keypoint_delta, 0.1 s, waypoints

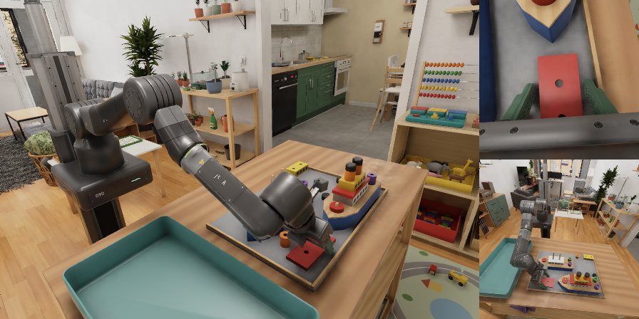R 159 466 523, 38 85 37, 70 0 -71, 70. Base. Camera 1271, -2 41 91, 100 6 0

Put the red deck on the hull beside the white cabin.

R500500500528500471472500529
